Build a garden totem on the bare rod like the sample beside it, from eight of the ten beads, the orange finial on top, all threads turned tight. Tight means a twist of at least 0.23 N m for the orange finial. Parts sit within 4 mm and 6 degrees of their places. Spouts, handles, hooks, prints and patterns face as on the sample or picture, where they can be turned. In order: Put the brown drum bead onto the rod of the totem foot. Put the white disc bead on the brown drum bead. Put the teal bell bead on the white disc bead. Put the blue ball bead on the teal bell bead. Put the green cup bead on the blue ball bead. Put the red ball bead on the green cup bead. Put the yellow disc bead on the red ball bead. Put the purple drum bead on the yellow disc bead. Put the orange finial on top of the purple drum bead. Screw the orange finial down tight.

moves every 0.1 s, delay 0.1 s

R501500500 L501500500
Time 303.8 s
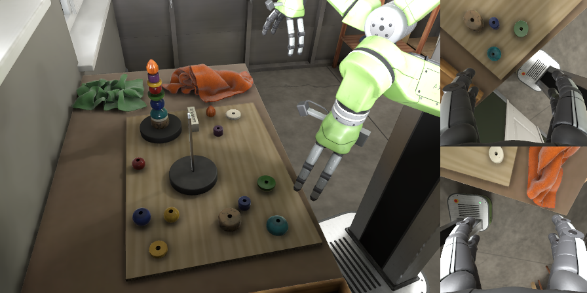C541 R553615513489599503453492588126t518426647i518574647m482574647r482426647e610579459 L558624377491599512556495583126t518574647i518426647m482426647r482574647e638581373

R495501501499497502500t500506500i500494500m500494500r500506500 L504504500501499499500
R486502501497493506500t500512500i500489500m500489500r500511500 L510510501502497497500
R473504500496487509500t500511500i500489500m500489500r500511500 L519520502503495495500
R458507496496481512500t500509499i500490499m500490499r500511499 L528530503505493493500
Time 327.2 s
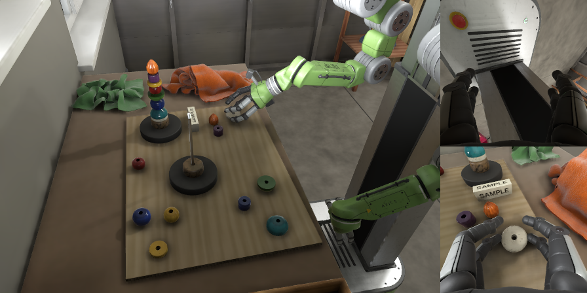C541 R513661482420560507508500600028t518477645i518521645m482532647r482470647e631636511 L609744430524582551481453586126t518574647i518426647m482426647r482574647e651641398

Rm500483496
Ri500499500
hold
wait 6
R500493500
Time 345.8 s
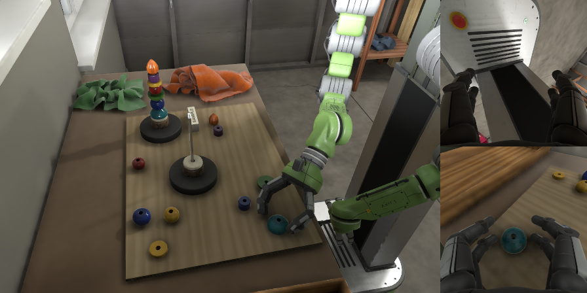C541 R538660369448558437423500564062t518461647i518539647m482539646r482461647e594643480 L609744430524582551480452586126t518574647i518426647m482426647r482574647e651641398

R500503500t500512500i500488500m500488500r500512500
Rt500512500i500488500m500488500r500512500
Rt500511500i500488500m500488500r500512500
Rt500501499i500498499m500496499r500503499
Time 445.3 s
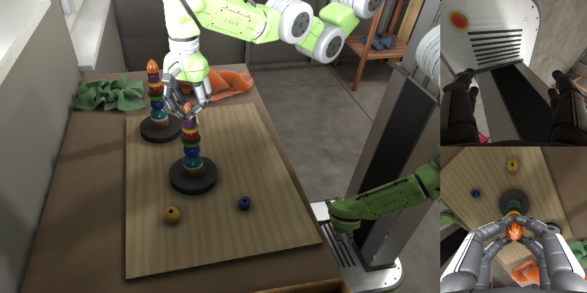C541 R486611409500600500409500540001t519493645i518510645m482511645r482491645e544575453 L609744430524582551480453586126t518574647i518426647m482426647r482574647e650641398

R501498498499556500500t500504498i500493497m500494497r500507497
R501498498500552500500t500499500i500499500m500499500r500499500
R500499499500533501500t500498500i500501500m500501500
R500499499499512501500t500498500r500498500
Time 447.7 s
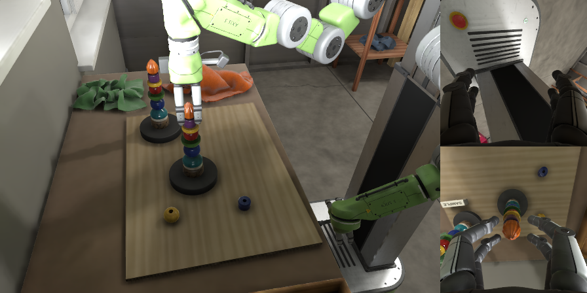C541 R486611408500600500524499403048t518468647i518532647m482532646r482468646e543577452 L609744430524582551480452586126t518574647i518426647m482426647r482574647e650640398

R501499501500445500500
R501499501500445500500
R501500501500445501500
R501499501500445501500
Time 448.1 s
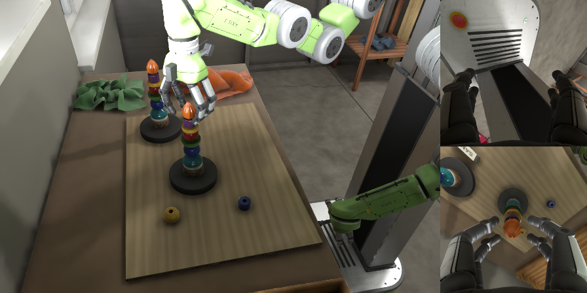C541 R486611408500600499582499443048t518468647i518532647m482532646r482468646e543577452 L609744430524582551480452586126t518574647i518426647m482426647r482574647e650640398

R501499501500445501500
R501499501500445501500t500506500i500494500m500495500r500505500
R501500501500445500500t500511500i500489500m500489500r500511500
R501499501500445500500t500503499i500496499m500496499r500504499
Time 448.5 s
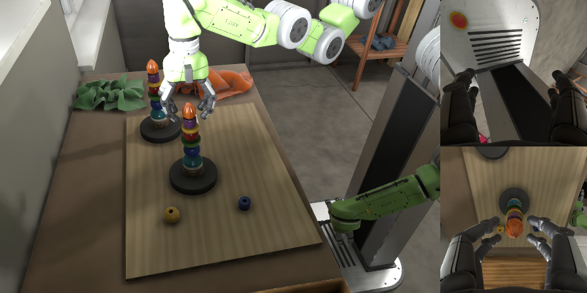C541 R486611408500600499595501532042t518471647i518529647m482530646r482470646e543577452 L609744430524582551480452586126t518574647i518426647m482426647r482574647e650640398

R501499502500444501500t500508498i500488497m500488497r500512497
R501499502500444501500t500503500i500497500m500497500r500503500
R501499501500445501500i500497501r500503501
R501499501500445501500t500502501i500498502m500499502r500501502
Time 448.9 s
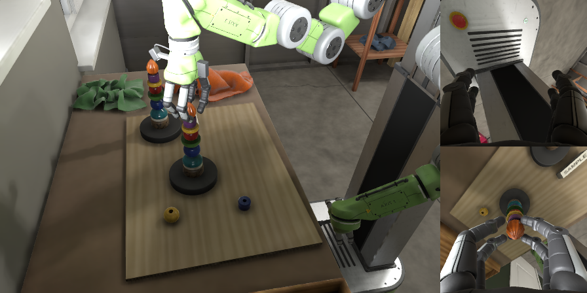C541 R486611409500600499539501592025t518479646i518520646m482521645r482479645e543577453 L609744430524582551480452586126t518574647i518426647m482426647r482574647e650640398

R501500501500446501500t500504501i500496501m500497501r500503501
R502500500500462500500t500504500i500495500m500496500r500504500
R502499500500485500500t500505500i500494500m500495500r500505500
R501499500500497500500t500506500i500497500m500495500r500505500
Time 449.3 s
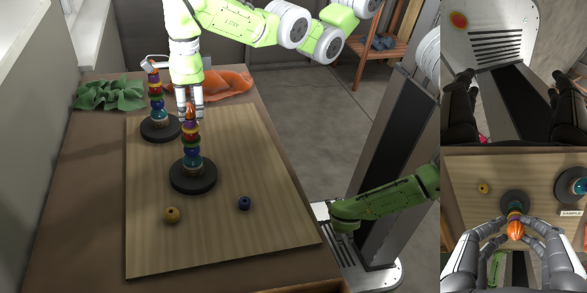C541 R486611408500600499476501597019t518483647i518518647m482519647r482482647e543577452 L609744430524582551480452586126t518574647i518426647m482426647r482574647e650640398

Ri500499499m500500501r500505500
Rt500505500i500500499m500501500r500505500
R501499501500507500500t500501500i500497499m500497499r500501500
R501499501500528500500t500504498i500490497m500490497r500506497
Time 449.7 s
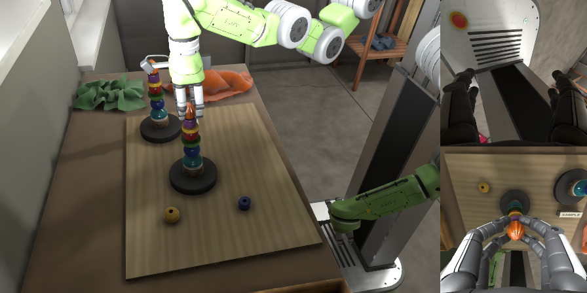C541 R486611408500600499477501597012t518489647i518517647m482519647r482487647e543577452 L609744430524582551480452586126t518574647i518426647m482426647r482574647e650640398

R501499501500547500500t500508496i500483494m500482494r500513494e502495501
R502499500499554500500t500513493i500478490m500477490r500519490
R503499499499555500500e501496501
R503498498499556500500r500517492e500498499
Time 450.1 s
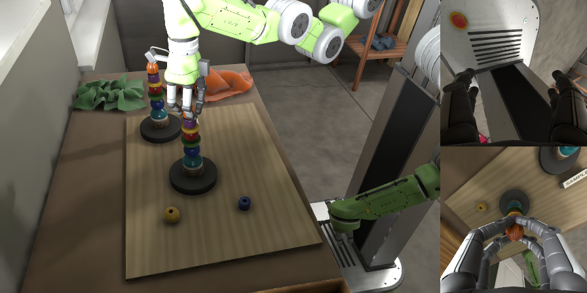C541 R486612409500600499543501591000t519495644i518510645m482514646r482491645e544575453 L609744430524582551480453586126t518574647i518426647m482426647r482574647e650640398

R503498498500556500500e499499499
R503498498500556499500t499507497e499500499
R503498497499556500500e499500499
R502498497499556500500e500500499
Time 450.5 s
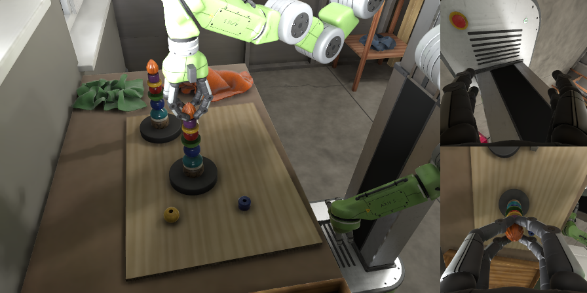C541 R486612409500600500592500539000t519495643i518510645m482513646r482490645e544575453 L609744430524582551480453586126t518574647i518426647m482426647r482574647e650640398

R503498497499555499500e499499499
R502498497500555499500e499499499
R502498497500556500500e499499499
R502498497499556500500e500499499
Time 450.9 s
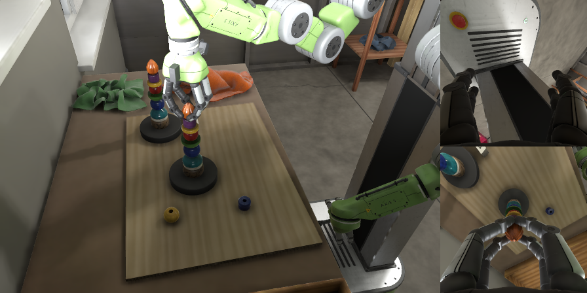C541 R486612409500600500586500449000t519495644i518509645m482513646r482490645e544575453 L609744430524582551480453586126t518574647i518426647m482426647r482574647e650640398

R502498498499555499500e499499500
R501498498499555499500e499499499
R501498498499556500500e500498499
R501498498500556500500e500499499
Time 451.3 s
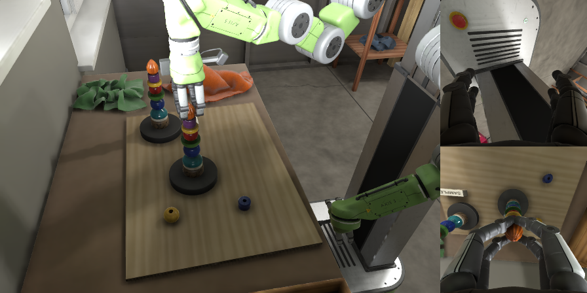C541 R486612409500600499520499402000t519495644i518508645m482512645r482489645e544575453 L609744430524582551480453586126t518574647i518426647m482426647r482574647e650640398

R501498498499556499500e499499499
R501498497499556500500e499499499
R501498498499555500500e500499499
R501498498499556500500e499499500
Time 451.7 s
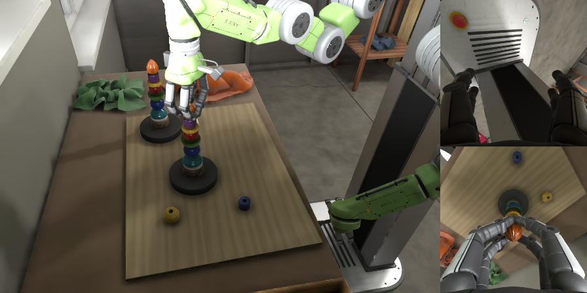C541 R486612409500600500441500419000t519494644i518508644m482512645r482488645e544575453 L609744430524582551480453586126t518574647i518426647m482426647r482574647e650640398

R501498498499556500500e499500500
R501498498499556500500e499500500
R501498498499556500500e500500500
R501498498499556500500e500500500
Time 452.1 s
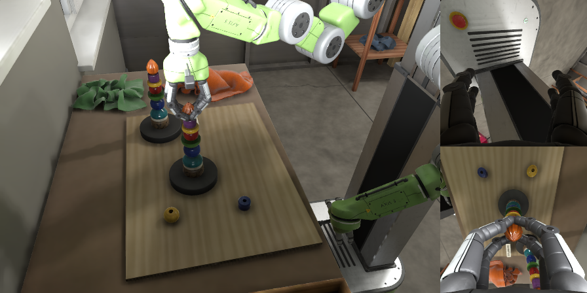C541 R486612409500600500401500489000t519494644i518508644m482512645r482488645e544575453 L609744430524582551480453586126t518574647i518426647m482426647r482574647e650640398

R502498498499556500500e500500500
R502498498499556500500e500499500
R501498498499556500500t499507496i500487493m500483492r500516492e501498500
R501498498499556500500t499497499i500497497m500493496r500505497e501497500
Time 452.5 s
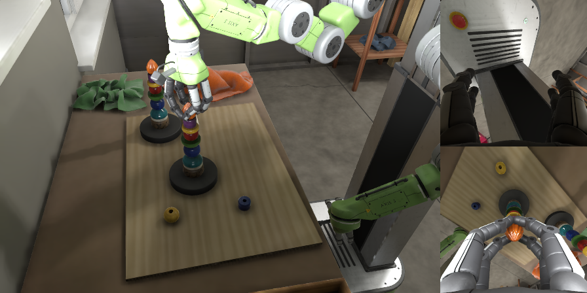C541 R486612409500600500425501566000t519495644i518508644m482513646r482490645e544574453 L609744430524582551480453586126t518574647i518426647m482426647r482574647e650640398

R501498498499545501500t499482502i500514501m500509500r500488501
R501498498499524501500t500475503i500523502m500518501r500478502
Rt500477502i500524502m500518501r500476502
Rt500488501m500513501r500485501
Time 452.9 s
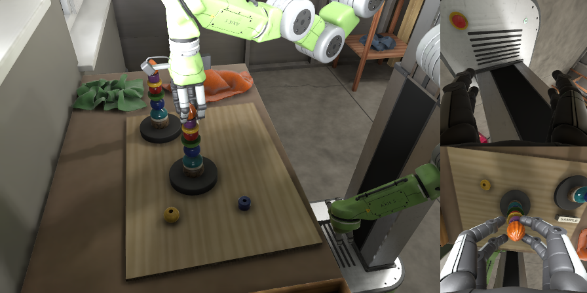C541 R486612408500600499468501595032t518475646i518523646m482525646r482477646e544573454 L609744430524582551480452586126t518574647i518426647m482426647r482574647e650640398

Rt500496500i500506500m500505500r500494500
R501499502500493500500i500501500m500501500r500499500
R501499502500472500500m500499500
R501499501500454500500
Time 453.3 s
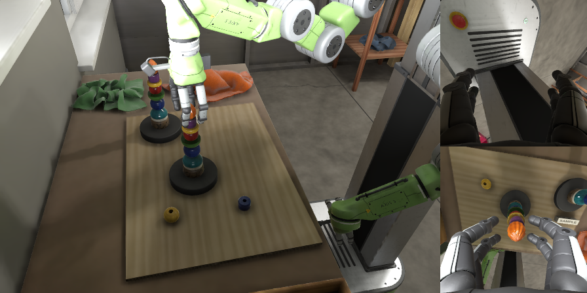C541 R486612408500600499464501593050t518468647i518533646m482533647r482468646e544573453 L609744430524582551480452586126t518574647i518426647m482426647r482574647e650640398

R501500501500446501500e496511496
R501500501500445501500
R501499501501445501500
R501498501500445501500
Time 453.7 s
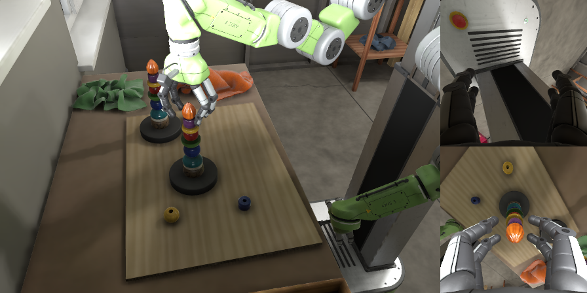C541 R486612408500600499406500534049t518468647i518533646m482532647r482468646e543577453 L609744430524582551480452586126t518574647i518426647m482426647r482574647e651641398

R501500501500445500500
R501499501500446500500
R501499501500445501500
R501500501500444501500
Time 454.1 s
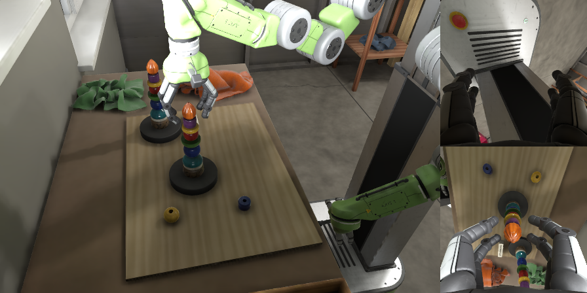C541 R486612408500600499412499453049t518468647i518533646m482532647r482468646e543578452 L609744430524582551480452586126t518574647i518426647m482426647r482574647e651641398

R501499501501445501500
R501499501501445501500
R501499501500445500500
R501499501500445500500
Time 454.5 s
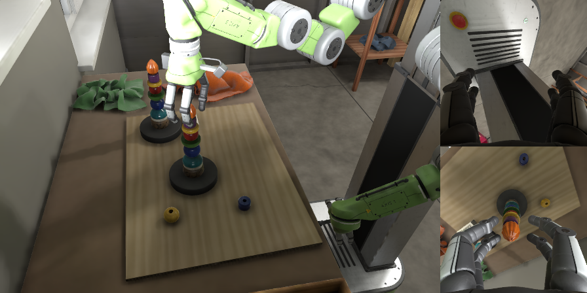C541 R486612408499600499476499403049t518468647i518533646m482532647r482468646e543578452 L609744430524582551480452586126t518574647i518426647m482426647r482574647e651641398

R500499501500445501500
R501500501500445501500
R501500501501445501500
R501499501501444501500
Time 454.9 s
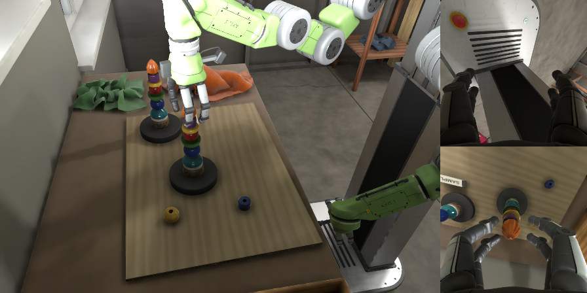C541 R486612408500600499555499417049t518468647i518533646m482532647r482468646e543578452 L609744430524582551480452586126t518574647i518426647m482426647r482574647e651641398

R501499501500445500500
R501499502500445500500
R501499502500445501500
R501499501500445501500t500504500i500497500m500496500r500504500
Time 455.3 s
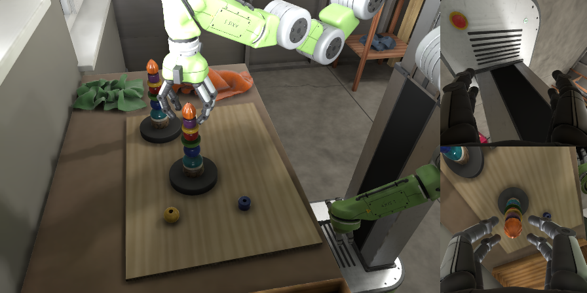C541 R486612408500600499599500485049t518468647i518533646m482532647r482468646e543578452 L609744430524582551480452586126t518574647i518426647m482426647r482574647e651641398

R501499501500444501500t500509500i500491500m500490500r500509500
R501499501500445501500t500503500i500498500m500498500r500501500
R501500501500445501500t500505499i500492499m500492498r500508499
R501500501500445501500t500503500i500498500m500497500r500503500
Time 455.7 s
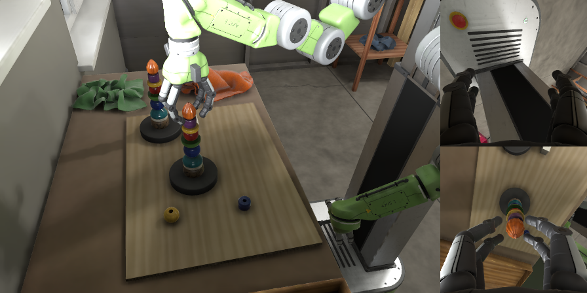C541 R486612408500600499578501563039t518473647i518528646m482526647r482472646e543578452 L609744430524582551480452586126t518574647i518426647m482426647r482574647e651641398

R501499501500445501500t500505500i500496500m500495500r500504500
R501499501501444501500t500504501i500497501m500497501r500504501
R501499501501445501500t500504500i500496500m500496500r500504500
R502499500500456500500t500505500i500496500m500495500r500505500
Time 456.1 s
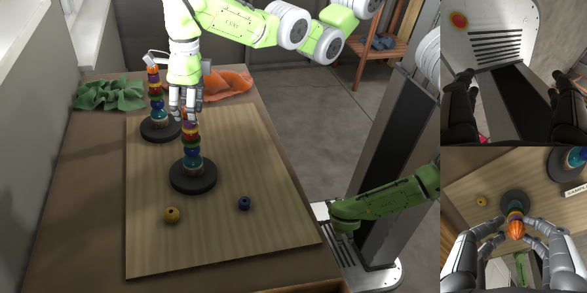C541 R486612408499600499505501600029t518479647i518523646m482521647r482478647e543578452 L609744430524582551480452586126t518574647i518426647m482426647r482574647e651641398

R502499500500477500500t500505500i500495500m500495500r500505500
Rt500505500m500501500r500505500
Rt500505500i500496500m500501500r500505500
Rt500505500i500501500r500505500
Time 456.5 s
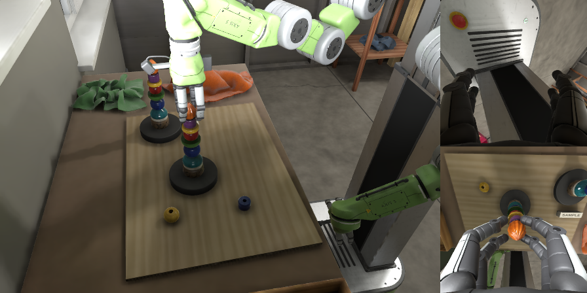C541 R486612408500600499475500597020t518484647i518519647m482519647r482483647e543578452 L609744430524582551480452586126t518574647i518426647m482426647r482574647e651641398

Rt500505500i500501500r500505500
Rr500505500
R501499500t500503498i500493498m500494498r500505498
Rt500506496i500486495m500486495r500510495
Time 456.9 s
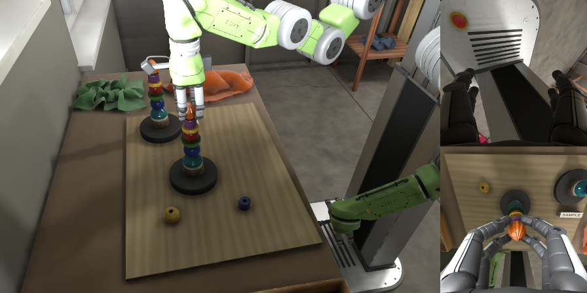C541 R486612408500600499475501597014t518490647i518520647m482520647r482489647e543578452 L609744430524582551480452586126t518574647i518426647m482426647r482574647e651641398

Rt500511495i500479492m500479492r500516492
Rt500510495i500480492m500478491r500516492
R501499499i500484493m500480492r500516492
R501499498499501500500r500515492
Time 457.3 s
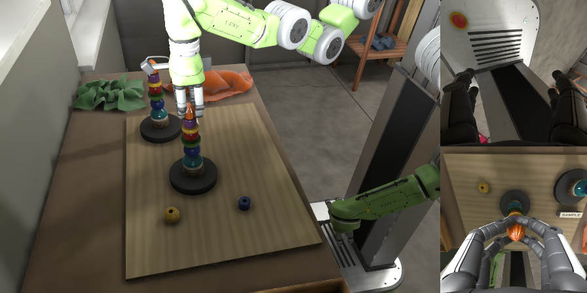C541 R486612408500600499475500597000t519496643i518512644m482516646r482492645e543578452 L609744430524582551480453586126t518574647i518426647m482426647r482574647e651641398

R501498498499516500500i500485493
R501498499499538500500
R502498498499552500500e502493501
R503498498500556499500i500488494r500514493e501495500
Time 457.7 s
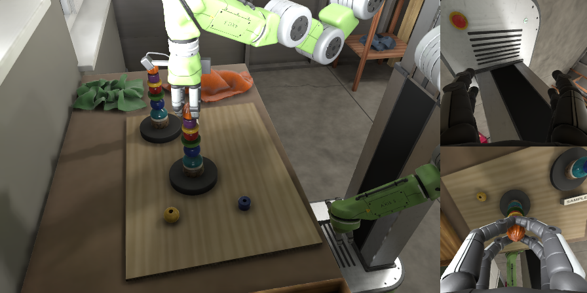C541 R486612408500600499512501599000t519497642i518509644m482516646r482493644e543576453 L609744430524582551480453586126t518574647i518426647m482426647r482574647e651641398

R503498497499557499500e500497499
R502498498500557500500e500499500
R501498500500557500500e500500500
R501498500499556500500e500499500
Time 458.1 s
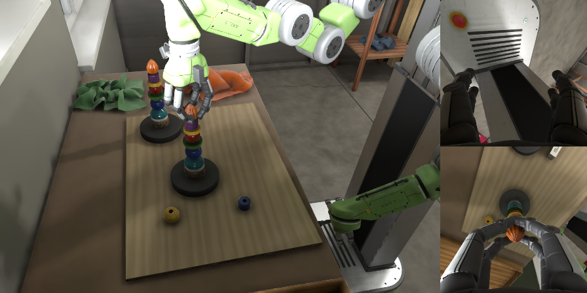C541 R486612408500600499581500558000t519497643i518506643m482516646r482493644e544575452 L609744430524582551480452586126t518574647i518426647m482426647r482574647e650640398

R501497501500546500500e500499500
R501498502500530500500
R501499501500493500500
hold
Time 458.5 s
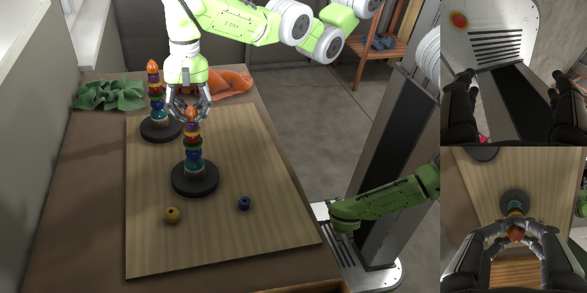C541 R486612407500600499600500510000t519496643i518507643m482516646r482493644e544575452 L609744430524582551480452586126t518574647i518426647m482426647r482574647e650640398

hold
Rt499504498
Rm500483492
Rt499503498i500491495m500484492r500514493
R501498502500496501500t499494501i500500499m500494496r500503497
R501498502500494501500t499477504i500518503m500511500r500484502
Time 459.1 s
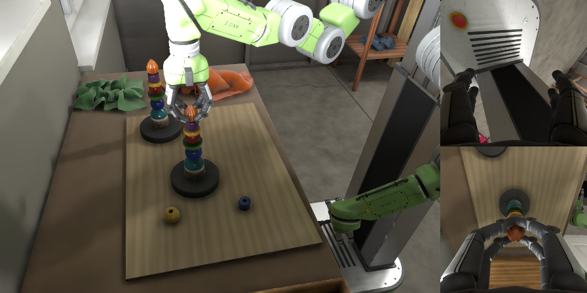C541 R486612407500600499598500522000t519497642i518508643m482514645r482492644e543576452 L609744430524582551480452586126t518574647i518426647m482426647r482574647e650640398

Rt500469504i500528503m500522501r500473502
Rt500472503i500531504m500523502r500471503
Rt500485501r500482501
Ri500507500m500506500r500493500
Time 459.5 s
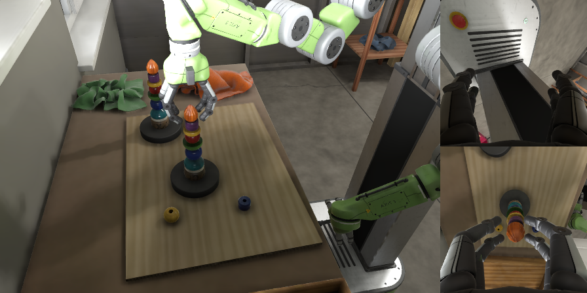C541 R486612408499600499596501527046t519468647i518530646m482532646r482470647e544576452 L609744430524582551480452586126t518574647i518426647m482426647r482574647e650640398

Rt500499500r500499500
Rm500499500
Ri500499500
hold
R501499501
hold
R501498501499500500500
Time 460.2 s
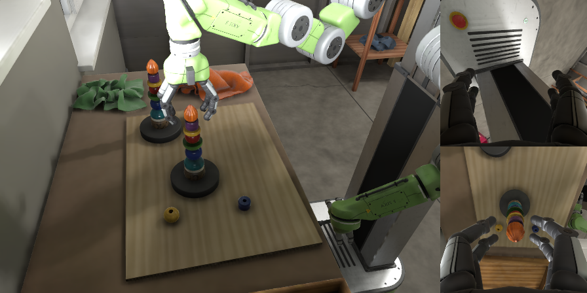C541 R486612407499600499596501527058t518463647i518537646m482537647r482463647e544576452 L609744430524582551480452586126t518574647i518426647m482426647r482574647e650640398

R501494501497503502500
R501489502496505505500
R502484502494504507500
R503482502493501508500
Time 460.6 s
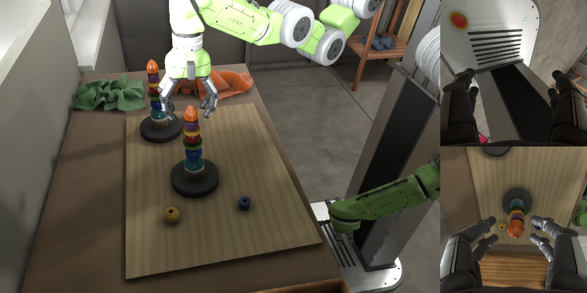C541 R486609407494600495597507523058t518463647i518537646m482537647r482463647e545577454 L609744430524582551480452586126t518574647i518426647m482426647r482574647e650640398

R503481503493500509500
R504482504493500509500e513507509
R508485507493500509500e515511512 Le500499500
R515489512493500510500
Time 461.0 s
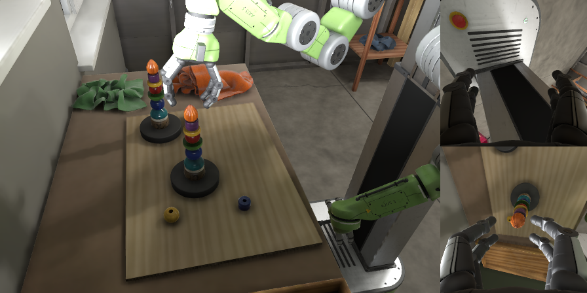C541 R487602408483597485596520521058t518463647i518537646m482537647r482463647e550581457 L609744430524582551480452586126t518574647i518426647m482426647r482574647e650640398

R524493519492500511500
R532495525490500512500
R537497529490500512500
R536498528491500512500
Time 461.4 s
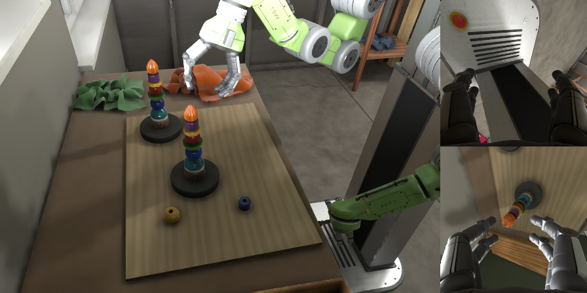C541 R498598416464589471589542516058t518463647i518537646m482537647r482463647e562594466 L609744430524582551480452586126t518574647i518426647m482426647r482574647e650640398

R528499522493500509500
R519500514496500505500
R509501506e500514500 Le500499500
hold
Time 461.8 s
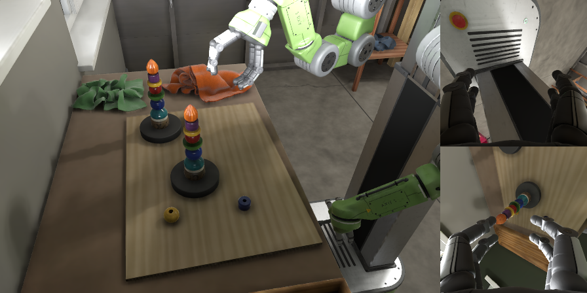C541 R508597425453580463583554511058t518463647i518537646m482537647r482463647e572609475 L609744430524582551480452586126t518574647i518426647m482426647r482574647e650640398

R499501500
hold
hold
hold
